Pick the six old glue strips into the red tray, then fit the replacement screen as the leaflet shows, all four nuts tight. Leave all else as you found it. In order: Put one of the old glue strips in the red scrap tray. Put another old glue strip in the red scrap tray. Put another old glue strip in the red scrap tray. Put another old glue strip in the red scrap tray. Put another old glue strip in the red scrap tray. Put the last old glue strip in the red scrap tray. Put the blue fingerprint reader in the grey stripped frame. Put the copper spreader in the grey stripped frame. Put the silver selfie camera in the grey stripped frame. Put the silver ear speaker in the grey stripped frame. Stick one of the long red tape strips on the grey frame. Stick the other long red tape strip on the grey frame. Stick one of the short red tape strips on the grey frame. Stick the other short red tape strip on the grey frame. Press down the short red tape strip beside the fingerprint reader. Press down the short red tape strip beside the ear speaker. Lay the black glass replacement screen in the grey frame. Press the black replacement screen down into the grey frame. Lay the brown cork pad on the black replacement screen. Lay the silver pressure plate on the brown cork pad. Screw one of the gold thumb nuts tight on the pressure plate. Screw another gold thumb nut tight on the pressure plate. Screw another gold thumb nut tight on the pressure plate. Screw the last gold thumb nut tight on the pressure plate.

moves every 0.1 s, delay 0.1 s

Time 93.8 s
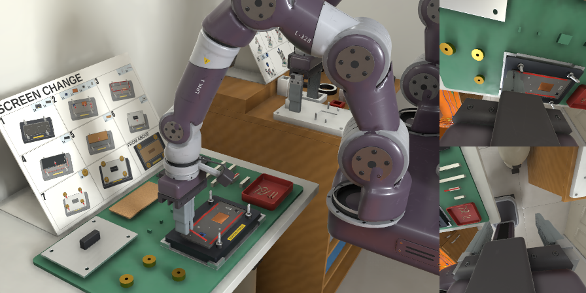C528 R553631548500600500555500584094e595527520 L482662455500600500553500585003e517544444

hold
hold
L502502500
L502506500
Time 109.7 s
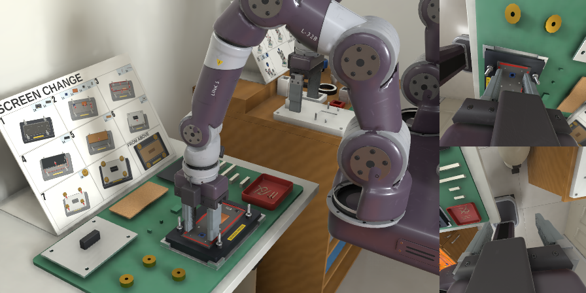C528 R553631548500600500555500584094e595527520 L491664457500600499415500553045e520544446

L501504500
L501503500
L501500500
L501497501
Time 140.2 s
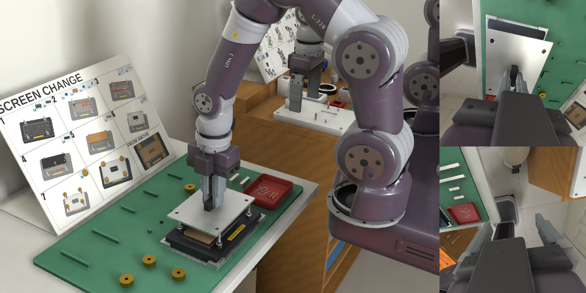C528 R553631548500600500555500584094e596528520 L497654468500600500415500553014e528537450

hold
hold
hold
hold
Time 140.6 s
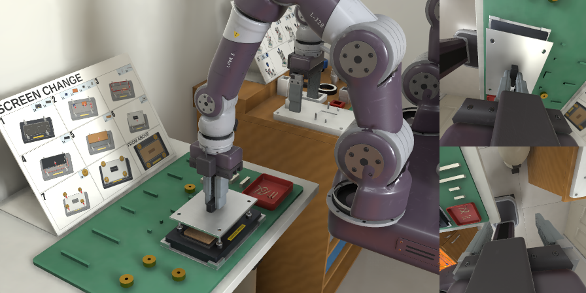C528 R553631548500600500555500584094e596528520 L498654468500600500415500553014e528536450

L501499499
L501501499
L501502500
L501503500
L501504499
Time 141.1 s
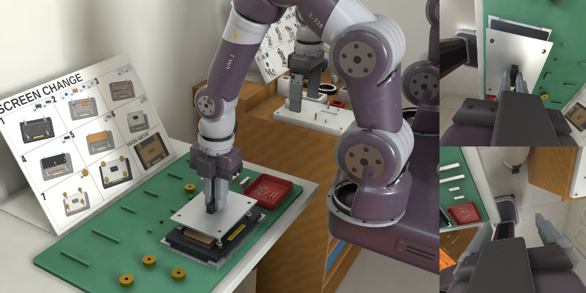C528 R553631548500600500555500584094e596528520 L498655468500600500415500553014e527536450

L501504499
L501503500
L501503500
L501504500
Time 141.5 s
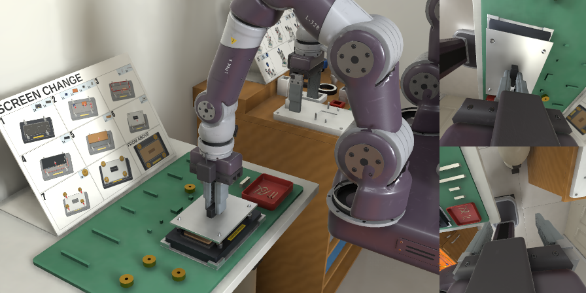C528 R553631548500600500555500584094e596528520 L498658468500600500415500553014e526538451

L501504499
L501503499
L501503499
L501504500
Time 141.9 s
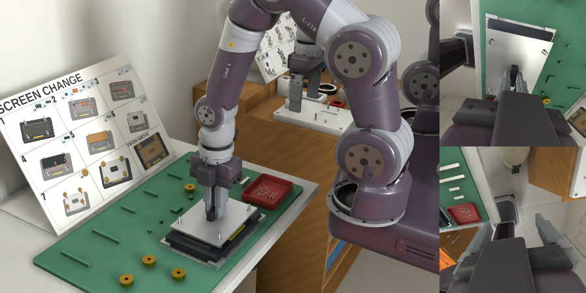C528 R553631548500600500555500584094e596528520 L498660468500600500415500553014e524539452

L500503500
L501498500
hold
hold
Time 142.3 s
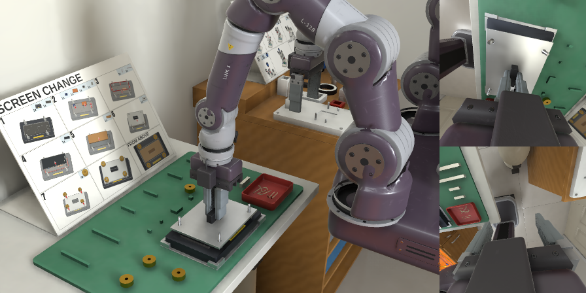C528 R553631548500600500555500584094e596528520 L498661468500600500415500553014e524540453

hold
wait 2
L501499499500500500511
hold
hold
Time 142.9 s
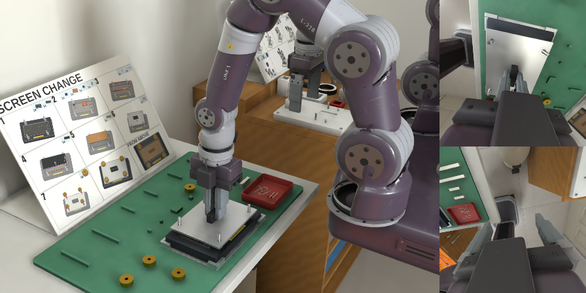C528 R553631548500600500555500584094e596528520 L498661468500600500415500553024e524540453

L501495500
L500489500
L497485509500496500500
L493484521500489500500
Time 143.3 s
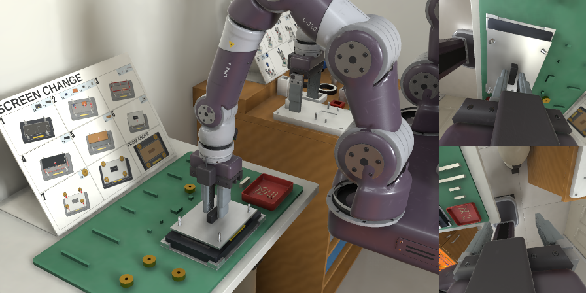C528 R553631548500600500555500584094e596528520 L498659468500600500415500553025e525538452

L489488529500482500500
L487495534500475500512
L486499535500471500500
L486499534501470500500
